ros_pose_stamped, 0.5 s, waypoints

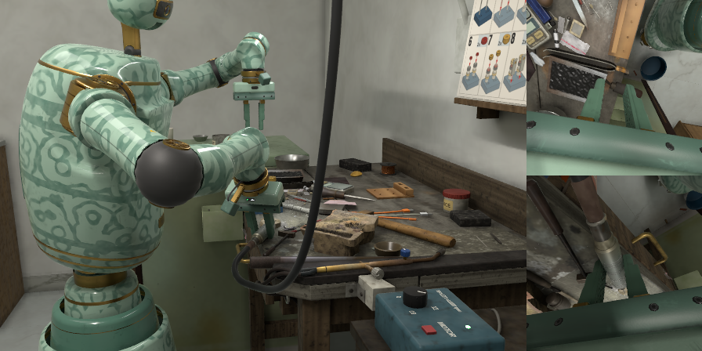R 406 -134 18, 13 39 -91, -95 31 0, 25. L 380 262 196, -1 1 -100, -99 -16 1, 26. Base. Camera 431 -1193 376, -2 98 -22, 100 1 -2
right_pose: {position: {x: 0.4055, y: -0.1336, z: 0.0184}, orientation: {x: -0.574, y: 0.792, z: 0.121, w: 0.171}}
right_gripper: {position: 0.0247}
left_pose: {position: {x: 0.3801, y: 0.2616, z: 0.1960}, orientation: {x: 0.762, y: -0.647, z: -0.005, w: 0.001}}
left_gripper: {position: 0.0264}
base: {forward: 0.0000, left: 0.0000, turn_left: 0.000}

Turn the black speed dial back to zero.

right_pose: {position: {x: 0.4056, y: -0.1336, z: 0.0196}, orientation: {x: -0.575, y: 0.792, z: 0.118, w: 0.170}}
right_gripper: {position: 0.0397}
left_pose: {position: {x: 0.3802, y: 0.2616, z: 0.1960}, orientation: {x: 0.762, y: -0.647, z: -0.005, w: 0.001}}
left_gripper: {position: 0.0269}
